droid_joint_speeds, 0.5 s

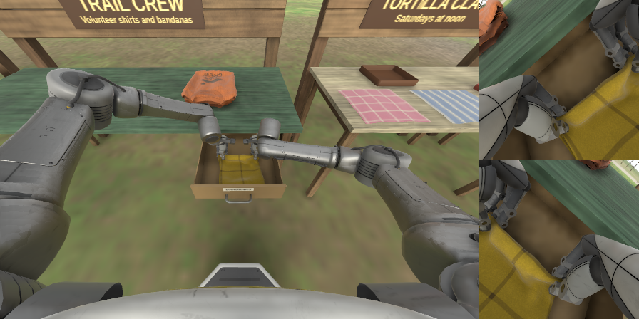R joints 56 37 -72 99 39 -70 69, 662 -75 710, -17 0 -99, 97 15 -17, 0, tips 17 39 135, 25 53 135, 5 56 137, -11 52 131. L joints 85 38 -104 80 -111 44 -112, 661 82 709, -17 0 -98, -98 12 17, 0, tips 17 -42 134, 27 -56 136, 5 -57 136, -11 -52 131. Torso joints 622. Base. Head 0 50. Camera 133 0 1316, 64 0 -77, 0 -100 0

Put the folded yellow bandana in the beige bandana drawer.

[0.01, -0.01, 0.00, -0.02, 0.01, 0.01, -0.01, 0.46, -0.018, -0.121, 0.032, 0.008, 0.102, 0.016, 0.001, 0.083, 0.010, 0.000, 0.060, 0.001, 0.00, -0.01, 0.00, -0.03, 0.02, 0.00, -0.03, 0.46, -0.017, 0.122, 0.033, 0.009, -0.096, 0.015, 0.002, -0.078, 0.010, 0.000, -0.063, -0.001, 0.000, 0.000, 0.000, 0.000, 0.00, 0.00]
